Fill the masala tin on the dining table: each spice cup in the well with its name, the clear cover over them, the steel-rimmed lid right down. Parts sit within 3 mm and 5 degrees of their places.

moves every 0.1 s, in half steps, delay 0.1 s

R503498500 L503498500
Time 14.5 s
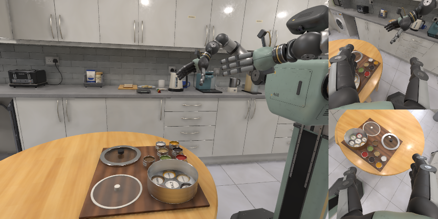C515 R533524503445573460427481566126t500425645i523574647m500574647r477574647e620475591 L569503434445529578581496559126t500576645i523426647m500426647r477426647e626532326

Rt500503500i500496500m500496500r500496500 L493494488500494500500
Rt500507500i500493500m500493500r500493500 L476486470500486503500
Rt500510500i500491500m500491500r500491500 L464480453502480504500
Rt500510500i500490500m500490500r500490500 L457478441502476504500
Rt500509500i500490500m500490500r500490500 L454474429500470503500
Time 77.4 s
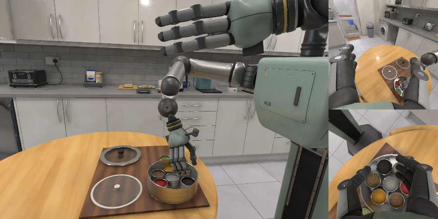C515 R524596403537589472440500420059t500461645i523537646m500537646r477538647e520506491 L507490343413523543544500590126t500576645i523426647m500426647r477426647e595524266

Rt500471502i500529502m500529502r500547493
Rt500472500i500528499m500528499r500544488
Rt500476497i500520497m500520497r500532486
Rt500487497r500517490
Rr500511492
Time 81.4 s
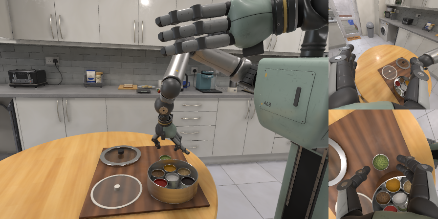C515 R504597443508593535598499481062t500459645i523539647m500539647r477597634e522482470 L507490343413523543544500590126t500576645i523426647m500426647r477426647e595524266

R498526511499486501500r500504497e492520509
R500520506499494501500e492520509
Re496512502
Rr500504496
R501498501500500500500
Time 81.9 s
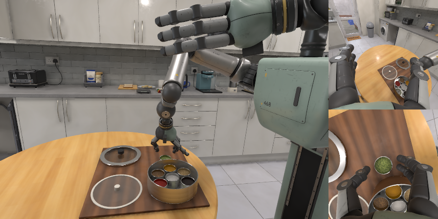C515 R503602445503594535600500490062t500459645i523539647m500539647r477600632e521484472 L507490343413523543544500590126t500576645i523426647m500426647r477426647e595524266

Rr500504497
R501502501r500503498
R501520501r500503497
R499538501500498500500e486538498
R500542503r500502498e483552506
R501534501t500502500i500498500m500498500r500502498e489538503
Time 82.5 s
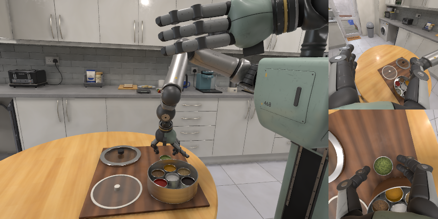C515 R503606445503594535600500491062t500459645i523539647m500539647r477600631e520488471 L507490343413523543544500590126t500576645i523426647m500426647r477426647e595524266

R501522501t500505500i500495500m500495500
R503510500
Rt500505500i500495500m500495500
Rt500502500i500498500m500498500
R500498503t500504499i500497499m500497499r500500499
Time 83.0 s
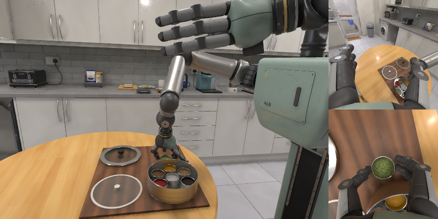C515 R503611445503594535600500491053t500464645i523534647m500534647r477600632e518494472 L507490343413523543544500590126t500576645i523426647m500426647r477426647e595524266

Rr500498501
Ri500497499m500496499r500498502
Rt500503500i500498500r500499501
R501486501t500503500m500495500
R501464501
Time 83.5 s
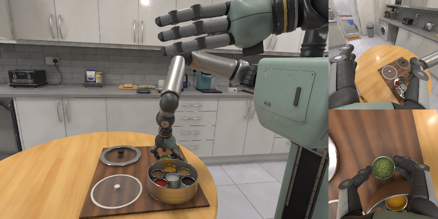C515 R503611445503594535600500491052t500465644i523531646m500535646r477595636e518494472 L507490343413523543544500590126t500576645i523426647m500426647r477426647e595524266

R504438498
R505414494
R508416474500496500500
R512438440500492500500
R517464415500488500500e503476423
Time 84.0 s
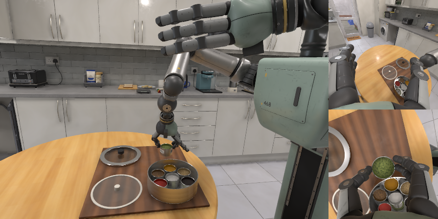C515 R504593441502594535600500493052t500465645i523530646m500534647r477595635e522484474 L507490343413523543544500590126t500576645i523426647m500426647r477426647e595524266

R519484400500486500500e508474401
R521496399500486500500e509486396
R522500400500486500500e510502405
R521500402500486500500e511510409
R519500403500486500500e515512410
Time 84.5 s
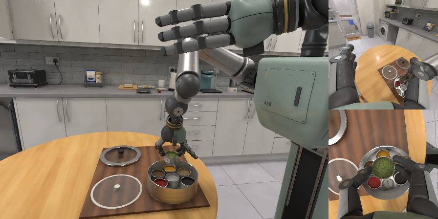C515 R508590414498594535600500506052t500465645i523530646m500534647r477595635e524479450 L507490343413523543544500590126t500576645i523426647m500426647r477426647e595524266

R520506406497488500500e517518415
R518518413497488500500
R513536436500490500500
R507558469
R503566491
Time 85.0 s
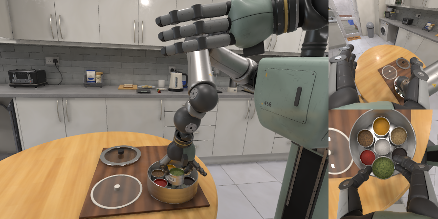C515 R513597392495593535599500516052t500465645i523530646m500534647r477595635e528485428 L507490343413523543544500590126t500576645i523426647m500426647r477426647e595524266

R501556501
R502536504
R503514503e493518504
hold
hold
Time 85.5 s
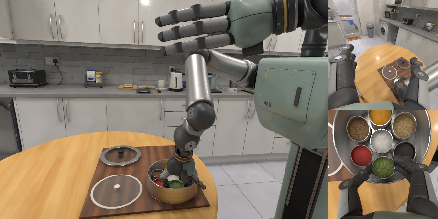C515 R513607391494594535599500516052t500465645i523530646m500534647r477595635e526494425 L507490343413523543544500590126t500576645i523426647m500426647r477426647e595523266

hold
hold
R502500504
R502504504
R501508501m500496499r500499500
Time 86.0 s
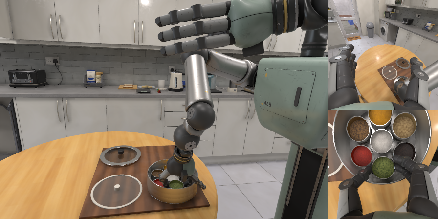C515 R513608391494594535599500516052t500465645i523530646m500534647r477595635e526495425 L507490343413523543544500590126t500576645i523426647m500426647r477426647e595524266

R501506501t500501500m500499500r500499500
Rt500499500m500501500r500501500
Ri500501500
Rt500499500i500502500m500501500
Rt500498500m500501500
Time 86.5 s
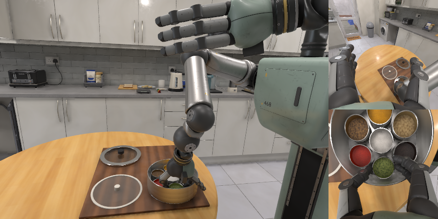C515 R513609391494594535599500516054t500464645i523531646m500535647r477595635e526496425 L507490343413523543544500590126t500576645i523426647m500426647r477426647e595524266

R501500501t500497500i500503500m500502500r500501500
R501496501
R501476501i500502500r500499501
R502454504r500500501
R503446503i500503500r500502498
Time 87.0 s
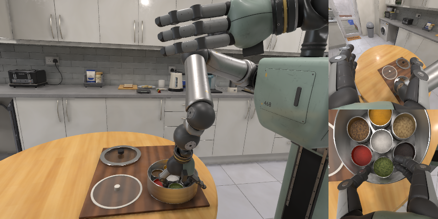C515 R512606391494594535599500517058t500462645i523534646m500537647r477596635e526495425 L507490343413523543544500590126t500576645i523426647m500426647r477426647e595524266

R503454503r500504496
R501472501
Rr500508493
Rr500506494
Rr500506495
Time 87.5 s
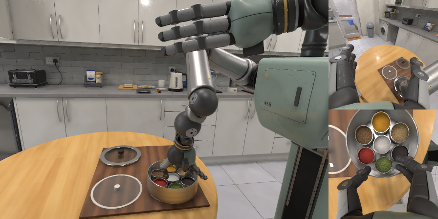C515 R513598391494594535599500516058t500462645i523536646m500537647r477597634e527488427 L507490343413523543544500590126t500576645i523426647m500426647r477426647e595524266

Rr500503497
Rt500494502i500506502m500505501r500499500
Rt500485503i500517503m500517502r500489507
Rt500471502i500529501m500524501r500480512
Rt500471500i500529499m500530498r500478512
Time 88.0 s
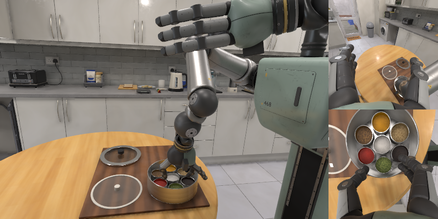C515 R513598391494594535599500516077t500453647i523547649m500548649r477593636e527489427 L507490343413523543544500590126t500576645i523426647m500426647r477426647e595524266

Rt500475497i500518498
Ri500511498m500513498r500492504
hold
Rt500498499
R500494503
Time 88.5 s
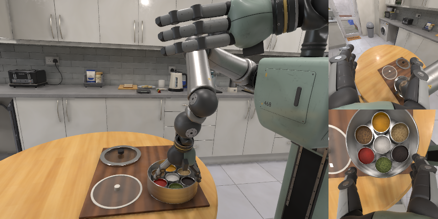C515 R513598391494594535599500516126t500424645i523574647m500574647r477575646e527489427 L507490343413523543544500590126t500576645i523426647m500426647r477426647e595524266

R500474503497498500500
R497454503497494500500t500501500i500498500m500498500r500497500e513460507
R485444505499484499500t500505500i500495500m500494500r500494500e519450506
R472448507497474494500t500508500i500492500m500491500r500491500e513458512
R464472510496470493500t500510500i500490500m500490500r500490500
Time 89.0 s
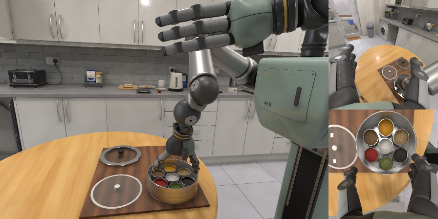C515 R510588391492594533597499525124t500428645i523570647m500570647r477569647e529481429 L507490343413523543544500590126t500576645i523426647m500426647r477426647e595524266

R459494511496466493500t500510500i500490500m500490500r500490500
R457504511496464493500t500508500i500490500m500490500r500490500
R459506508494464495500t500507499i500490499m500490499r500490500
R461504507494464495500t500506499i500489500m500489500r500489500
R461504510494464495500t500506499i500489500m500489500r500489500e491506519
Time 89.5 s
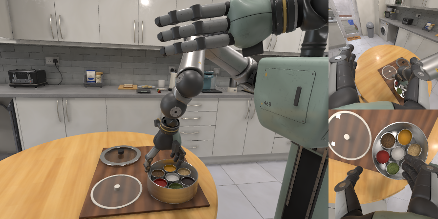C515 R499588393489596526583495555095t500441645i523554647m500554647r477554647e529477434 L507490343413523543544500590126t500576645i523426647m500426647r477426647e595524266

R461504510494466495500t500507500i500489500m500489500r500488500e484518523
R459506511497466494500t500508500i500488500m500489500r500488500e481524523
R458506510497464494500t500509500i500488500m500489500r500488500e480528525
R458504510494464495500t500510500i500488500m500488500r500488500e481526526
R459504508494464495500t500510500i500488500m500488500r500489500e484524523
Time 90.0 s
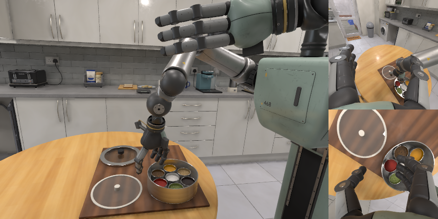C515 R487590395488598518561493579069t500451645i523537647m500537647r477536647e525481441 L507490343413523543544500590126t500576645i523426647m500426647r477426647e595524266

R458504510494464495500t500510500i500495500m500495500r500495500e488518519
R459504508494464495500t500510500i500495500m500495500r500495500e489520515
R459504508494464495500t500511500i500497500m500496500e488524513
R459504508496464493500t500512500i500497500e486532512
R458504510496464493500t500504499i500497499m500497499r500497499e488532507
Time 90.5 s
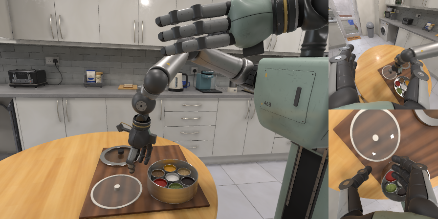C515 R475591397490599509530494595045t500465645i523527647m500527647r477527647e521486447 L507490343413523543544500590126t500576645i523426647m500426647r477426647e595524266

R459506511494466495500t500511497i500493498m500493498r500493498e490528505
R458506510494464495500t500502500i500499500m500500499r500500501e491530497
R461508510496464496500t500503499i500500501m500500501r500500501e494528489
R459514508496464496500t500500501i500503501m500503501r500503501e494536483
R462534508496466496500e492554476
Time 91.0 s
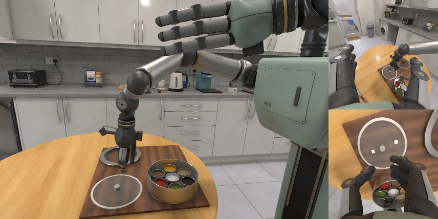C515 R464593399494600502497498600035t500472644i523524646m500525646r477524647e519494448 L507490343413523543544500590126t500576645i523426647m500426647r477426647e595524266

R466552507496470496500e493570469
R478556506497482497500
R492548506499492499500
R500526503
hold
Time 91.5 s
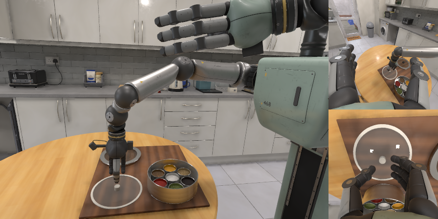C515 R457606400498600499479500598036t500472645i523526647m500526646r477526647e517507443 L507490343413523543544500590126t500576645i523426647m500426647r477426647e595523266

R503496503
hold
R503502503
R503520500
R501540499500500503500
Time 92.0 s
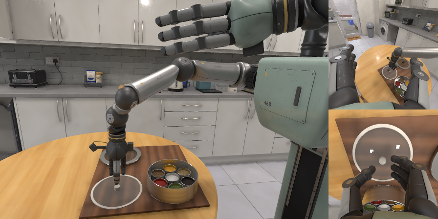C515 R457607400497600499479500598036t500472645i523526647m500526646r477526647e517508443 L507490343413523543544500590126t500576645i523426647m500426647r477426647e595523266

R501546499e502548486
R501536501t500501500i500498500m500499500r500498500
R503522503t500505500i500495500m500495500r500494500
R503508503t500508500i500491500m500492500r500491500
Rt500511500i500490500m500490500r500494500
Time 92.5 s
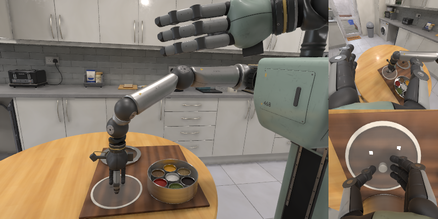C515 R457617399496600499479500598031t500475645i523523647m500523646r477522647e517516441 L507490343413523543544500590126t500576645i523426647m500426647r477426647e595524266

Rt500505500i500495500m500495500r500494500
Rt500505500i500496500m500495500r500495500
R503498503t500502499i500499499m500499499r500499499
Rt500505498i500498499m500497499r500499499
Rt500505498r500499499
Rt500506498i500498499m500495498r500498499
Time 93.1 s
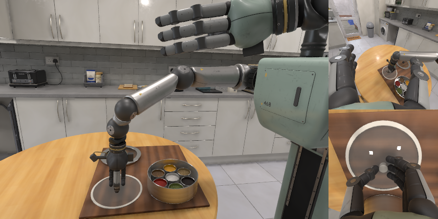C515 R457617399496600499479500598019t500482645i523515646m500518647r477515646e517516441 L507490343413523543544500590126t500576645i523426647m500426647r477426647e595524266

Ri500498500
hold
R504496504r500499500
Rm500494499
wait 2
R503476503
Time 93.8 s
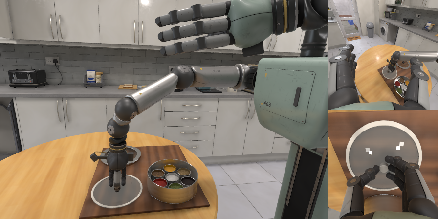C515 R457617399496600499479500598018t500483644i523513646m500518647r477513645e517516441 L507490343413523543544500590126t500576645i523426647m500426647r477426647e595524266

R503450503
R503424503i500499500m500493498r500499500
R507410504
R529418508501502499500
R554438510
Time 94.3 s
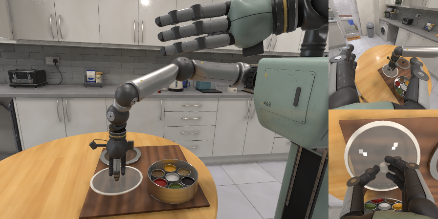C515 R457602399496600499479500598018t500483644i523512646m500518647r477512645e517506445 L507490343413523543544500590126t500576645i523426647m500426647r477426647e595524266

R578464513
R597486517
R604498518501500499500
R605500516503500500500
R602500514
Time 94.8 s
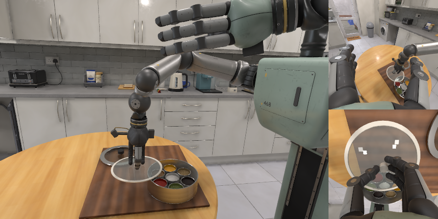C515 R478594403496600500480499598018t500483644i523512646m500518647r477512645e517496463 L507490343413523543545500590126t500576645i523426647m500426647r477426647e595524266

R601500515501500499500e505484530
R600502517503500497500m500492497e508476518
R592506515e505488510
R571512512501500499500e500502508
R544516508e499506499
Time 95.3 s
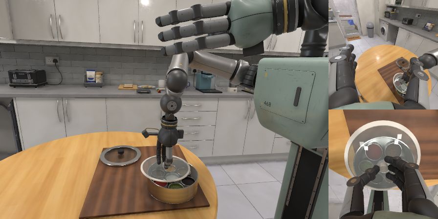C515 R505595406496600502480497598018t500483644i523512646m500518647r477512645e518492471 L507490343413523543544500590126t500576645i523426647m500426647r477426647e595524266

R521512506e498508496
hold
hold
R501498501
hold
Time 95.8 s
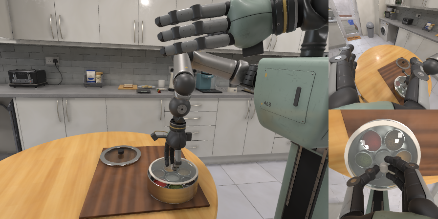C515 R510597407496600503480497598018t500483644i523512646m500518647r477512645e518493472 L507490343413523543544500590126t500576645i523426647m500426647r477426647e595524266

hold
hold
R499500501
hold
hold
